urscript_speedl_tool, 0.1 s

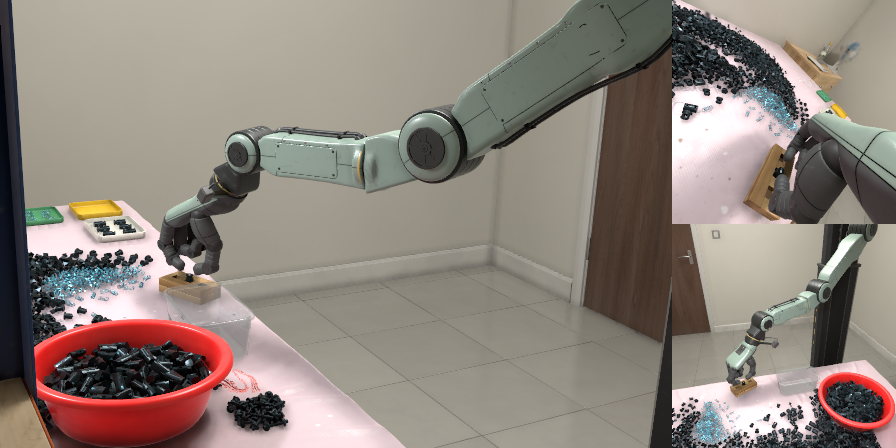R -235 515 1485, 0 100 0, -81 0 59, 12, tips 22 34 129, 24 78 131, 8 52 89, -13 48 80. Camera 556, 1 27 96, 100 -3 0

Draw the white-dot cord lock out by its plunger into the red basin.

speedl(in_tool([0.008, 0.001, 0.025, 0.00, 0.00, 0.00]), a=5)
rq_move(229)
set_thumb([0.000, 0.000, 0.000])
set_index([0.000, 0.000, 0.000])
set_middle([0.000, 0.000, 0.000])
set_ring([0.000, 0.000, 0.000])
